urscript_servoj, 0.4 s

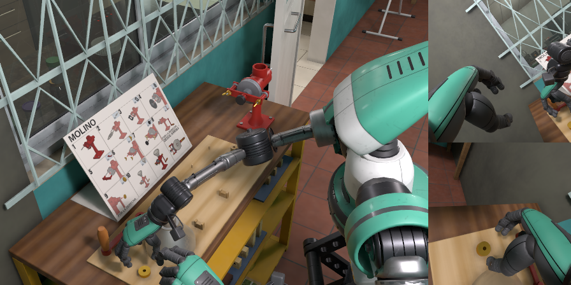R joints 76 1 -65 68 36 -75 40, 610 108 75, 1 -1 -100, 95 32 0, 50, tips 15 14 124, 24 79 125, 6 80 125, -10 40 66, -21 39 59. L joints -1 54 31 125 99 -42 -25, 492 288 275, 63 -44 -64, -53 37 -77, 47, tips 15 -16 124, 23 -78 126, 6 -77 126, -10 -40 66, -21 -39 59. Torso joints 239. Base. Camera 378 823 1024, 5 -79 -62, -100 -6 0
servoj([1.3218, 0.0210, -1.1274, 1.1917, 0.6238, -1.3010, 0.7031]) # right
rq_move(123) # right
set_thumb([0.015, 0.014, 0.124]) # right
set_index([0.024, 0.079, 0.125]) # right
set_middle([0.006, 0.080, 0.125]) # right
set_ring([-0.010, 0.040, 0.066]) # right
set_little([-0.021, 0.039, 0.059]) # right
servoj([-0.0251, 0.9424, 0.5486, 2.1730, 1.7288, -0.7323, -0.4448]) # left
rq_move(131) # left
set_thumb([0.015, -0.016, 0.124]) # left
set_index([0.023, -0.078, 0.126]) # left
set_middle([0.006, -0.077, 0.126]) # left
set_ring([-0.010, -0.040, 0.066]) # left
set_little([-0.021, -0.039, 0.059]) # left
set_torso([0.239])
set_base([0.000, 0.000, 0.0000])

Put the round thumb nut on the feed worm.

servoj([1.3106, 0.0251, -1.1321, 1.1954, 0.6145, -1.2899, 0.7089]) # right
rq_move(122) # right
set_ring([-0.010, 0.040, 0.067]) # right
set_middle([0.006, -0.078, 0.126]) # left
set_ring([-0.010, -0.040, 0.065]) # left
set_little([-0.021, -0.040, 0.058]) # left
set_base([0.000, 0.000, 0.0002])
